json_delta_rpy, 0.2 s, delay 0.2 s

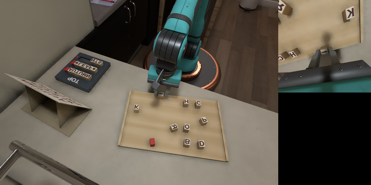R 610 -159 815, 0 0 -100, -8 -100 0, 30. Camera 1045 -190 1363, -61 -8 -79, -15 99 2

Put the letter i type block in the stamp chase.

{"arm": {"position": {"x": -0.2, "y": -0.6, "z": 0.9}, "grip": 0.00}}
